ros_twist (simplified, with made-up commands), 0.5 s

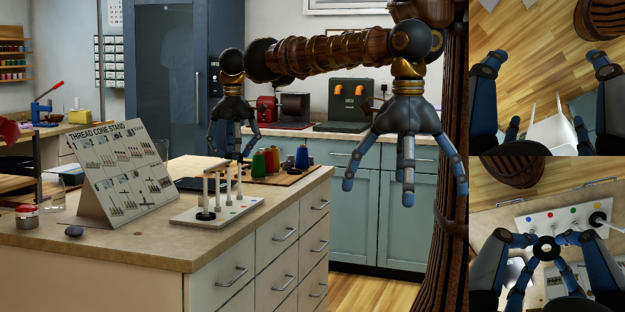R 616 82 1038, -1 -1 -100, 93 36 -1, 52, tips 0 -37 176, 36 0 176, 0 35 176, -36 0 176. L 150 748 1098, 0 0 -100, 0 -100 0, 195, tips 0 110 179, 110 0 179, 0 -110 179, -110 0 179. Base. Camera 248 2052 1376, 18 -97 -17, -98 -18 0

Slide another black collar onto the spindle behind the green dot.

right_twist: {linear: {x: 0.048, y: 0.184, z: -0.005}, angular: {x: 0.00, y: 0.01, z: -0.09}}
right_gripper: {position: 0.038}
right_thumb: {thumb_x: 0.000, thumb_y: 0.000, thumb_z: 0.000}
right_index: {index_x: 0.000, index_y: 0.000, index_z: 0.000}
right_middle: {middle_x: 0.000, middle_y: 0.000, middle_z: 0.000}
right_ring: {ring_x: 0.000, ring_y: 0.000, ring_z: 0.000}
left_twist: {linear: {x: 0.000, y: 0.000, z: 0.000}, angular: {x: 0.00, y: 0.00, z: 0.00}}
left_gripper: {position: 0.195}
left_thumb: {thumb_x: 0.000, thumb_y: 0.000, thumb_z: 0.000}
left_index: {index_x: 0.000, index_y: 0.000, index_z: 0.000}
left_middle: {middle_x: 0.000, middle_y: 0.000, middle_z: 0.000}
left_ring: {ring_x: 0.000, ring_y: 0.000, ring_z: 0.000}
cmd_vel: {linear: {x: 0.000, y: 0.000}, angular: {z: 0.000}}
